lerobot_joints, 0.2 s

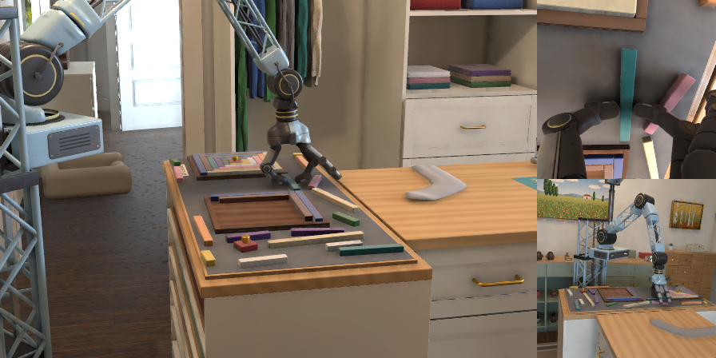R joints 12 48 -13 102 18 28 4, 699 -262 21, 5 -5 -100, 77 -63 7, 21, tips 0 -23 158, 30 124 157, 0 21 161, -30 124 157. Torso joints 598. Base. Camera -917 -1480 575, 75 60 -26, 63 -78 0
{"j1.pos": 12.1, "j2.pos": 48.3, "j3.pos": -12.9, "j4.pos": 101.5, "j5.pos": 17.5, "j6.pos": 28.2, "j7.pos": 3.7, "grip.pos": 14, "thumb_x.pos": 0.0, "thumb_y.pos": -23.2, "thumb_z.pos": 157.6, "index_x.pos": 30.3, "index_y.pos": 124.1, "index_z.pos": 156.9, "middle_x.pos": 0.0, "middle_y.pos": 21.2, "middle_z.pos": 160.6, "ring_x.pos": -30.3, "ring_y.pos": 124.4, "ring_z.pos": 156.9, "t1.pos": 598.1, "forward.pos": 0.0, "left.pos": 0.0, "turn_left.pos": 0.0}

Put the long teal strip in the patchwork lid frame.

{"j1.pos": 12.1, "j2.pos": 48.2, "j3.pos": -12.9, "j4.pos": 101.5, "j5.pos": 17.5, "j6.pos": 28.2, "j7.pos": 3.7, "grip.pos": 11, "thumb_x.pos": 0.0, "thumb_y.pos": -20.2, "thumb_z.pos": 157.6, "index_x.pos": 30.3, "index_y.pos": 124.0, "index_z.pos": 156.9, "middle_x.pos": 0.0, "middle_y.pos": 17.2, "middle_z.pos": 159.6, "ring_x.pos": -30.3, "ring_y.pos": 124.4, "ring_z.pos": 156.8, "t1.pos": 598.2, "forward.pos": 0.0, "left.pos": 0.0, "turn_left.pos": 0.0}
